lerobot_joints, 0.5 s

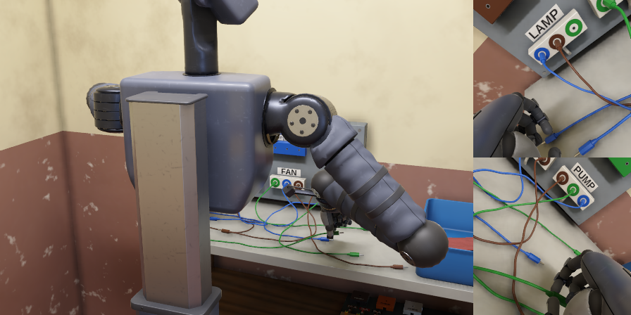R joints -11 48 -28 138 1 -77 50, 360 -235 52, 4 -9 -100, 100 0 4, 0, tips 18 40 104, 19 60 107, 6 45 62, -10 43 56, -22 42 51. L joints 85 43 -122 120 27 -73 105, 479 185 67, 2 9 -100, -99 -12 -3, 8, tips 18 -31 106, 18 -64 108, 6 -43 74, -10 -41 66, -22 -40 59. Torso joints 760. Base. Camera -971 -456 673, 90 34 -28, 35 -94 -2
{"right_j1.pos": -11.0, "right_j2.pos": 48.0, "right_j3.pos": -28.1, "right_j4.pos": 138.2, "right_j5.pos": 1.0, "right_j6.pos": -76.8, "right_j7.pos": 50.4, "right_grip.pos": 0, "right_thumb_x.pos": 17.6, "right_thumb_y.pos": 40.4, "right_thumb_z.pos": 104.4, "right_index_x.pos": 18.7, "right_index_y.pos": 60.0, "right_index_z.pos": 106.8, "right_middle_x.pos": 6.4, "right_middle_y.pos": 45.2, "right_middle_z.pos": 62.2, "right_ring_x.pos": -10.3, "right_ring_y.pos": 42.8, "right_ring_z.pos": 56.1, "right_little_x.pos": -21.9, "right_little_y.pos": 41.7, "right_little_z.pos": 50.6, "left_j1.pos": 85.4, "left_j2.pos": 42.9, "left_j3.pos": -121.7, "left_j4.pos": 120.0, "left_j5.pos": 26.7, "left_j6.pos": -72.9, "left_j7.pos": 105.1, "left_grip.pos": 8, "left_thumb_x.pos": 17.8, "left_thumb_y.pos": -30.6, "left_thumb_z.pos": 106.4, "left_index_x.pos": 17.9, "left_index_y.pos": -64.2, "left_index_z.pos": 107.7, "left_middle_x.pos": 6.2, "left_middle_y.pos": -43.2, "left_middle_z.pos": 73.9, "left_ring_x.pos": -10.1, "left_ring_y.pos": -40.5, "left_ring_z.pos": 66.2, "left_little_x.pos": -21.7, "left_little_y.pos": -39.5, "left_little_z.pos": 59.3, "t1.pos": 759.9, "forward.pos": 0.0, "left.pos": 0.0, "turn_left.pos": 0.0}

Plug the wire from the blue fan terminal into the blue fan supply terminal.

{"right_j1.pos": 3.6, "right_j2.pos": 47.8, "right_j3.pos": -31.6, "right_j4.pos": 132.6, "right_j5.pos": 16.1, "right_j6.pos": -67.7, "right_j7.pos": 35.3, "right_grip.pos": 0, "right_thumb_x.pos": 20.6, "right_thumb_y.pos": 59.4, "right_thumb_z.pos": 91.3, "right_index_x.pos": 22.5, "right_index_y.pos": 40.0, "right_index_z.pos": 93.8, "right_middle_x.pos": 6.5, "right_middle_y.pos": 44.4, "right_middle_z.pos": 62.8, "right_ring_x.pos": -10.7, "right_ring_y.pos": 42.2, "right_ring_z.pos": 55.9, "right_little_x.pos": -21.2, "right_little_y.pos": 40.9, "right_little_z.pos": 51.3, "left_j1.pos": 85.3, "left_j2.pos": 43.9, "left_j3.pos": -122.2, "left_j4.pos": 118.5, "left_j5.pos": 25.8, "left_j6.pos": -69.9, "left_j7.pos": 103.0, "left_grip.pos": 9, "left_thumb_x.pos": 17.2, "left_thumb_y.pos": -30.0, "left_thumb_z.pos": 105.6, "left_index_x.pos": 17.8, "left_index_y.pos": -64.2, "left_index_z.pos": 107.5, "left_middle_x.pos": 6.2, "left_middle_y.pos": -43.3, "left_middle_z.pos": 74.1, "left_ring_x.pos": -10.1, "left_ring_y.pos": -40.5, "left_ring_z.pos": 65.7, "left_little_x.pos": -21.4, "left_little_y.pos": -39.5, "left_little_z.pos": 59.4, "t1.pos": 759.9, "forward.pos": 0.2, "left.pos": 0.0, "turn_left.pos": 0.0}
